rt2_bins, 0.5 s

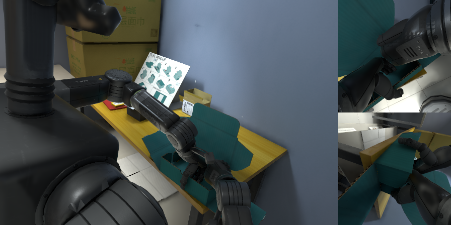R 533 -168 48, 87 -9 -48, 8 100 -4, 0, tips 13 42 123, 21 54 126, 6 53 125, -13 49 121, -28 49 109. L 450 -88 24, -20 2 -98, -97 14 20, 58, tips 15 -10 124, 21 -82 125, 4 -84 124, -12 -85 121, -28 -85 109. Base. Camera -44 -362 549, 70 57 -43, 67 -74 10

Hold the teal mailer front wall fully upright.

0 129 128 127 128 128 128 255 128 128 128 128 128 128 128 128 128 128 129 128 128 128 128 121 128 150 127 127 125 100 128 123 128 128 140 130 128 134 128 128 131 128 129 129 128 128 128 128
